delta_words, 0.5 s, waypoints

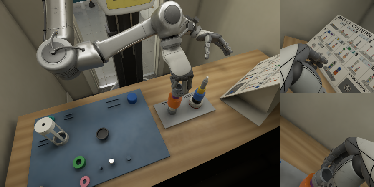R 126 412 347, 2 100 0, 33 0 -94, 26, tips 15 29 134, 26 71 135, 7 73 135, -11 47 60. L 376 467 602, 23 46 -86, -97 0 -26, 104, tips 9 10 133, 25 -112 135, 6 -113 135, -11 -113 131. Base. Camera 600, -3 79 61, 100 3 0

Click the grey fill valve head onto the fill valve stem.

R down 2 tipaway 0 open 3t500499500i500501500m500501500r500500500 L right 0i500500500m500500500 B500500500
